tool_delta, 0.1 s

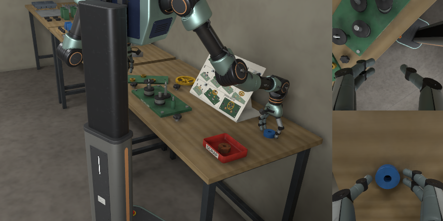R 509 803 1415, 0 100 0, -50 0 87, 67, tips 0 -43 145, 12 41 146, -12 42 147. L -193 646 1733, 0 100 0, -32 0 -95, 55, tips 0 37 145, 12 -35 147, -12 -36 147. Base. Camera 1687, 1 45 89, 100 -3 0

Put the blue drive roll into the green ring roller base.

R500500504500500500501t500500500i500500500m500500500 L500500500500500500501t500501500i500499500m500500500 B500500500
